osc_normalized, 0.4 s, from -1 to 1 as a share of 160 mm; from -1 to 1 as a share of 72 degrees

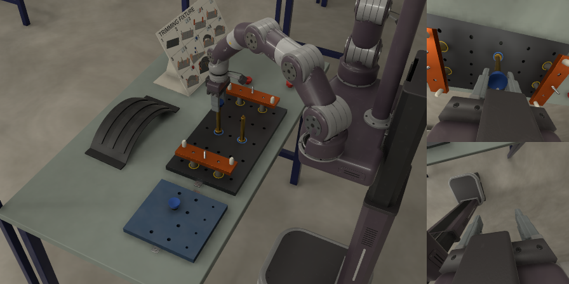R 77 -442 301, 0 -1 -100, 0 -100 1, 74. L 500 -28 159, 0 -1 -100, 0 -100 1, 38. Base. Camera -126 1232 1320, 33 -64 -69, -89 -46 0

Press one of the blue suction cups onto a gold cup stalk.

[-0.004, 0.001, 0.001, 0.000, 0.000, 0.000, -0.57, -0.009, 0.001, 0.010, 0.004, 0.003, 0.000, 0.39, 0.000, 0.000, 0.000]
